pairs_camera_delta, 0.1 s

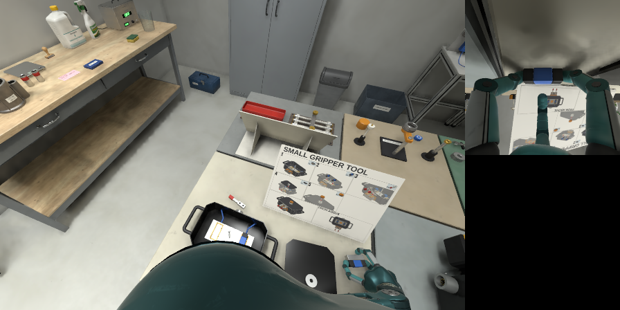R 461 382 711, 0 -14 99, -87 -50 -7, 53, tips 0 -40 153, 36 21 152, -19 11 149. Base. Head -12 52. Camera 824, 0 -62 -79

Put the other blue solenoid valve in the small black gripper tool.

position x=+0 y=-6 z=-8 rotation rx=-2.0 ry=+0.2 rz=+0.2 grip=-9 thumb thumb_x=+0 thumb_y=+7 thumb_z=-1 index index_x=-9 index_y=-5 index_z=-2 middle middle_x=-9 middle_y=+5 middle_z=+2 | base forward=+0 left=+0 turn_left=+0.0 | head pan=-0.2 tilt=+0.1
